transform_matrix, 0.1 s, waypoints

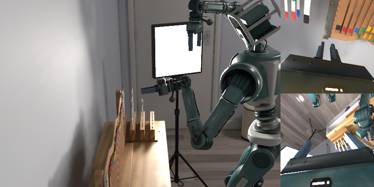R 353 -6 427, 0 0 -100, 0 100 0, 110. L 511 277 246, 86 47 -18, -48 88 0, 21. Base. Camera -302 1728 849, 47 -81 -35, -87 -49 -3
right matrix: -1.000 0.001 0.001 0.353 0.001 1.000 0.001 -0.006 -0.001 0.001 -1.000 0.427; gripper: 0.110
left matrix: -0.153 -0.479 0.864 0.511 -0.088 0.878 0.471 0.277 -0.984 -0.004 -0.177 0.246; gripper: 0.021
base: 0.000 0.000 0.000

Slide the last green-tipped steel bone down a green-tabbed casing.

right matrix: -1.000 0.001 0.001 0.352 0.001 1.000 0.002 -0.006 -0.001 0.002 -1.000 0.427
left matrix: -0.150 -0.479 0.865 0.518 -0.088 0.878 0.471 0.221 -0.985 -0.005 -0.174 0.195
